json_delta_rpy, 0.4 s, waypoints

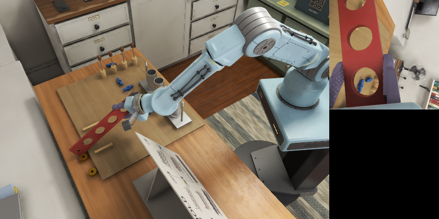R 775 84 1009, 85 -30 -43, 46 5 89, 56. Camera 640 693 1703, -4 -64 -76, -100 7 -2

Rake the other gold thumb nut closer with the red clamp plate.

{"arm": {"position": {"x": -7.0, "y": 15.0, "z": 2.0}, "rotation": {"roll": 0.2, "pitch": -0.3, "yaw": 0.3}, "grip": 0.65}}
